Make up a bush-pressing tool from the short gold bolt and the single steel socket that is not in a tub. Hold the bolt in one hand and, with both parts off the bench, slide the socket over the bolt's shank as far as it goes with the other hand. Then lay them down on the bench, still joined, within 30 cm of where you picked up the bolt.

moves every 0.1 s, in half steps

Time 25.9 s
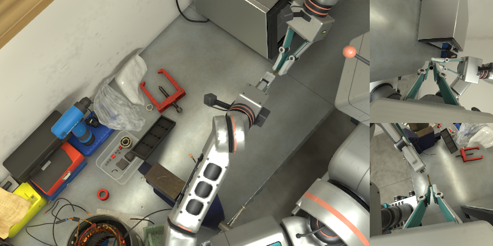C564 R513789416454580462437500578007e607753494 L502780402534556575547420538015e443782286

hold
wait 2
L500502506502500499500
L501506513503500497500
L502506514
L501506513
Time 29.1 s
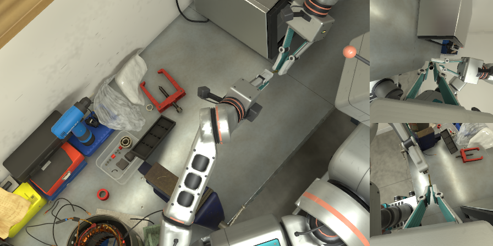C564 R513789416453580462437500578007e607753494 L501781403541556572546419537015e442784289

hold
hold
hold
hold
hold
L498504505497504499500
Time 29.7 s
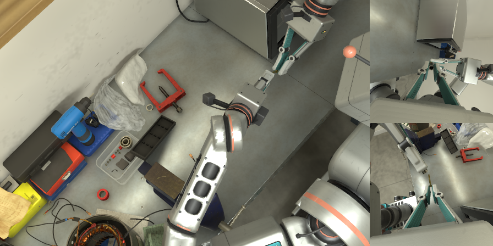C564 R513789416453580462437500578007e607753494 L502780403536554576545419537015e443782286

L496506510497506497500
L496508512
L498506512499504496500
hold
L502502506
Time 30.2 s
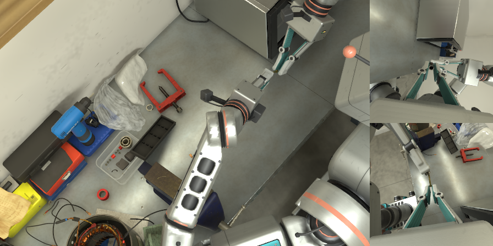C564 R513789416453580462437500578007e607753494 L501781405539555574545418537015e442783289

L502502506
L500502506500502500500
L498502505494512496500
L496502506487522490500
L494502507483530485500
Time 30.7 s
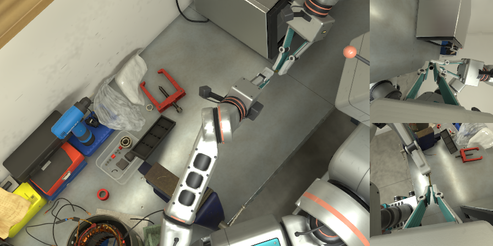C564 R513789416453580462437500578007e607752494 L501782406544556570545418536015e441784291

R500500500500498500500 L495502509481534484500
L497502510481536484500
L499502509481536484500
L500502506487526488500
hold
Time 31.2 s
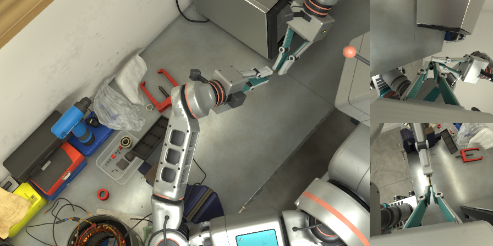C564 R513789416454580462437500577007e607752494 L500782407565558550545418537015e440786304

hold
hold
hold
hold
L507504506
L513508510
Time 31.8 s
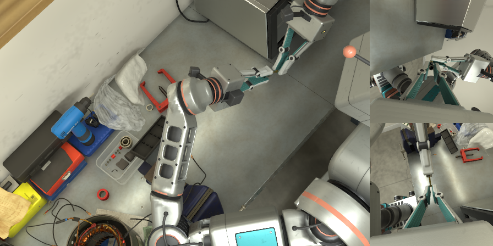C564 R513789416454580462437500577007e607753494 L501782408567557548545418536015e439786305

L518514512
L519516514
L518516512
L515512511
L512510508
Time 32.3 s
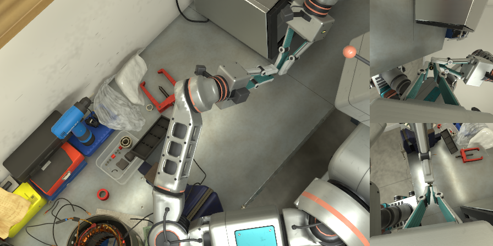C564 R513789416454580462437500577007e607753494 L504785410567558547545418537015e439787308

L509508505
hold
L503502503
hold
hold
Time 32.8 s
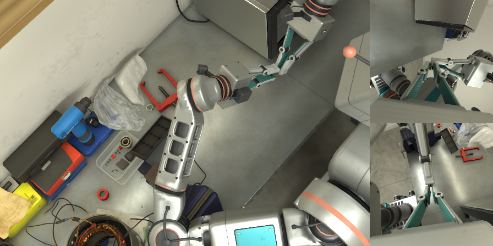C564 R513789417454580462437500577007e607753494 L505786411567558548545418537015e439787308

hold
L503502501500500500525
hold
hold
hold
hold
